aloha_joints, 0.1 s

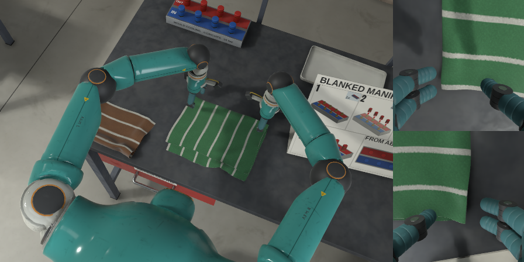R joints 89 39 -77 65 89 -81 44, 583 -144 48, 3 1 -100, 100 0 3, 49, tips 0 -34 145, 12 32 146, -12 32 146. L joints 92 34 -81 62 -88 80 -134, 579 99 46, 2 -1 -100, -100 0 -2, 49, tips 0 34 145, 12 -33 146, -12 -32 146. Torso joints 479. Base. Camera -34 -97 1119, 41 12 -90, 37 -93 4
[1.603, 0.592, -1.405, 1.080, -1.537, 1.395, -2.333, 0.39, 0.000, 0.034, 0.145, 0.012, -0.033, 0.146, -0.012, -0.032, 0.146, 1.548, 0.686, -1.338, 1.132, 1.554, -1.421, 0.761, 0.39, 0.000, -0.034, 0.145, 0.012, 0.032, 0.146, -0.012, 0.032, 0.146, 0.479, 0.000, 0.000, 0.000]

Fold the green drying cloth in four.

[1.629, 0.649, -1.392, 1.206, -1.523, 1.420, -2.170, 0.40, 0.000, 0.034, 0.145, 0.012, -0.033, 0.147, -0.012, -0.033, 0.147, 1.574, 0.707, -1.315, 1.162, 1.573, -1.456, 0.688, 0.39, 0.000, -0.034, 0.146, 0.012, 0.033, 0.146, -0.012, 0.033, 0.146, 0.479, 0.000, 0.000, 0.000]
